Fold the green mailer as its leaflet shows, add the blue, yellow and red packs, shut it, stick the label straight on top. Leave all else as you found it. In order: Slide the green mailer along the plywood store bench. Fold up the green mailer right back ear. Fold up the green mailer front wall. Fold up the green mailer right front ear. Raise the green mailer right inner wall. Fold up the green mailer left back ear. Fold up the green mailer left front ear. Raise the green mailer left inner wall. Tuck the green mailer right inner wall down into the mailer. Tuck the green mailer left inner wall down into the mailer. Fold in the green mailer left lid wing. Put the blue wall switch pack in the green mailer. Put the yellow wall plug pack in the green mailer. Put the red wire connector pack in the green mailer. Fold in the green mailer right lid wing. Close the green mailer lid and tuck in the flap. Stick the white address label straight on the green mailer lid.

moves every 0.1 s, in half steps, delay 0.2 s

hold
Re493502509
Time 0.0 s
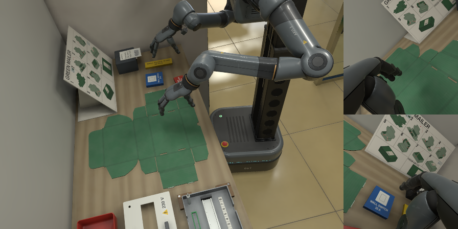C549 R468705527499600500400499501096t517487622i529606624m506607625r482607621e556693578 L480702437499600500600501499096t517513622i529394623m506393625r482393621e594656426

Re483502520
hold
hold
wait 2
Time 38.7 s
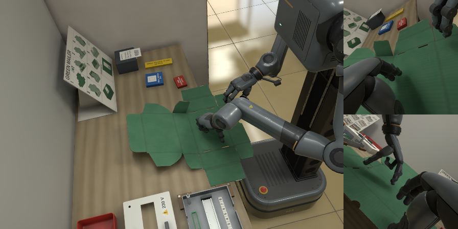C549 R541731462458589481420454462048t517515624i526579625m506579624r487541567e621672555 L512735426503600499564497423096t517513622i529394623m506393624r487460567e597676356

R501538496 L489504489503536504500
R500514498 L489506491503532504500
L495518495502520502500
L498528498500510500500
L500534500
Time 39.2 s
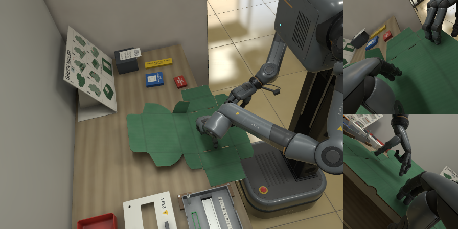C549 R542743461458589480420453461048t517515624i526579625m506579624r487541567e616676553 L509736423499600502534502406096t517513622i529394623m506393624r487460567e588669352

L500532500
L502524498
hold
R496500499500500500500
Lt501498501
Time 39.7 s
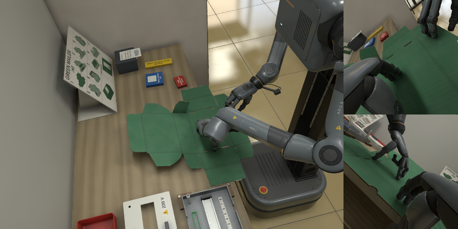C549 R543743461458588480420453461048t517515624i526579625m506579624r487541567e616676553 L509741424498600503532504405096t516514621i529394623m506393624r487460567e586670353

R494502499 Lm500499502
R478502497 Lm500498502
R463498493
R465482493 Lt501497501
R472466494
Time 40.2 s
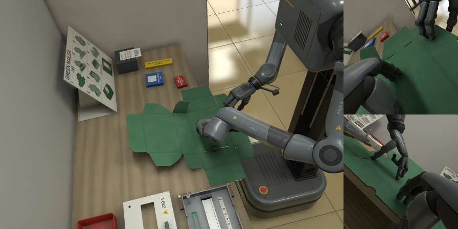C549 R540743460458588480421453461048t517515624i526579625m506579624r487541567e615677553 L508741424497600503532504405096t517514621i529394623m506394624r487460567e587670353

R472454494501500496500
R469448494503500494500 L504522499m500498501
R459446491503500492500t500507500
R451452488503500492500t501510500
R445462487505500493500t501511500
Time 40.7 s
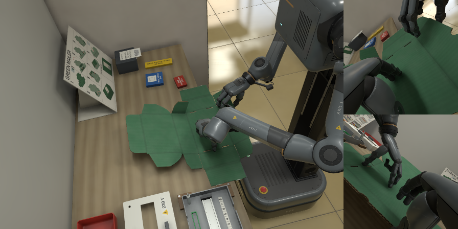C549 R533733459461590481419456461055t516507624i526579625m506579624r487541567e618678550 L508741423497600503532504405096t517513622i529394623m506393625r487460567e587670353

R439472486505500493500t501512500
R437486486503500492500t501512499
R435498486503500492500t501512499
R437512488t501511499
R445518489502500498500t501510499
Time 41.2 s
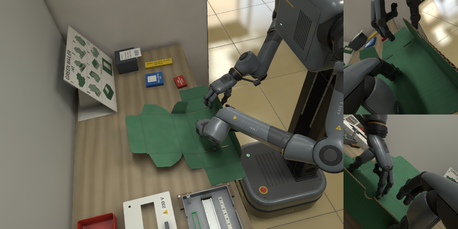C549 R519726456468593484416464459050t516512624i526579625m506579624r487541567e607684547 L508741423497600503532504405096t517513622i529394623m506392625r487460567e587670353

R490504503500500500500e494500503
R534488519497502504500e537480523
R552494537497502506500 Lt499498500m500500501
R546508550497500506500t500502500 Lm500501500
R535518555499498504500t499500501 Lm500501500
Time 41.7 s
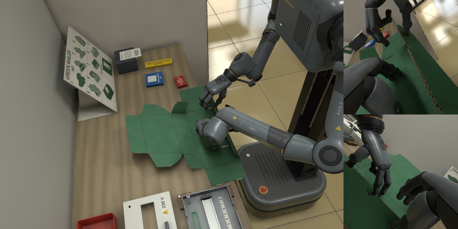C549 R517726457468593484416464460042t518521623i526579625m506579624r487541567e602685547 L508741423497600503532504405096t518513622i529394623m506392625r487460567e587670353

R525522556502494500500t499498501
R510520550505488491500t499497501
R496518544508482483500t499495500 Lt499497500
R488516543513480479500t500495500
R487516541513482479500t500496500 Lt499496501
